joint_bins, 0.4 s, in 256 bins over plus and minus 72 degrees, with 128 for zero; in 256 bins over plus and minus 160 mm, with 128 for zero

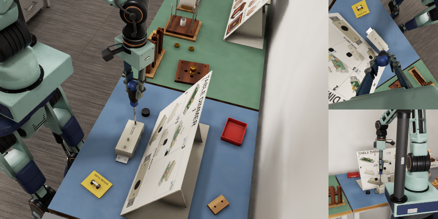R joints 2 8 24 124 -4 48 130, 369 131 1069, -1 1 -100, -97 25 1, 31. Torso joints 431. Base. Camera 710 -442 1750, -25 61 -76, 89 46 7

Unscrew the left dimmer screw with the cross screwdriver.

122 128 123 128 129 128 177 1 128 128 128 128
